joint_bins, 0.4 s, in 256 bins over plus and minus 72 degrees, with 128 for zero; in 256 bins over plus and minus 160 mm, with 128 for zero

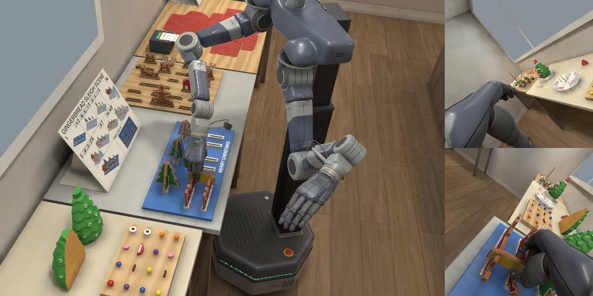R joints -6 67 -105 73 51 -32 34, 388 215 890, -3 8 -100, 41 91 6, 10, tips 15 29 125, 15 65 126, 7 44 72, -10 41 64, -22 40 58. L joints 91 44 3 93 50 -89 -37, 233 698 1169, 39 27 -88, -73 -49 -48, 96, tips 15 12 123, 21 -106 124, 4 -106 125, -13 -107 122, -28 -104 102. Torso joints 676. Base. Camera 662 1451 2128, -21 -72 -66, -97 22 6

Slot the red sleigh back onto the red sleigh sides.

129 131 130 132 130 125 128 28 128 128 128 128 128 128 128 128 129 128 128 129 128 127 128 128 128 128 128 128 128 128 255 128 128 128 128 128 128 128 128 128 128 128 128 128 128 128 128 128 128 128
